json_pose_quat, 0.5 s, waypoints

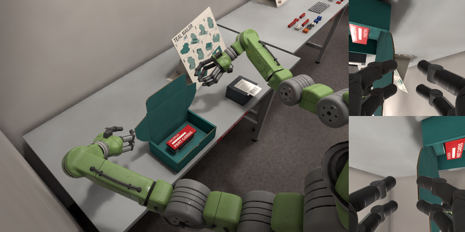R 686 -215 194, 35 77 -54, -91 41 0, 26, tips 18 -21 147, 18 21 146, -18 21 147, -18 -21 146. L 690 217 193, 33 -77 -55, 92 40 0, 25, tips 19 21 147, 18 -21 147, -18 -21 147, -18 21 147. Base. Camera 167 495 893, 48 -49 -73, -73 -68 -2
{"right": {"position": [0.686, -0.215, 0.194], "rotation": [0.401, -0.475, 0.739, 0.260], "gripper": 0.026, "thumb": [0.018, -0.021, 0.147], "index": [0.018, 0.021, 0.146], "middle": [-0.018, 0.021, 0.147], "ring": [-0.018, -0.021, 0.146]}, "left": {"position": [0.690, 0.217, 0.193], "rotation": [0.397, 0.482, 0.735, -0.264], "gripper": 0.025, "thumb": [0.019, 0.021, 0.147], "index": [0.018, -0.021, 0.147], "middle": [-0.018, -0.021, 0.147], "ring": [-0.018, 0.021, 0.147]}, "base": [0.000, 0.000, 0.000]}

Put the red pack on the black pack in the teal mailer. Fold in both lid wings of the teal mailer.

{"right": {"position": [0.682, -0.158, 0.156], "rotation": [0.398, -0.470, 0.743, 0.261], "thumb": [0.018, -0.022, 0.146], "middle": [-0.018, 0.021, 0.146]}, "left": {"position": [0.683, 0.155, 0.155], "rotation": [0.399, 0.472, 0.743, -0.258], "gripper": 0.026}}
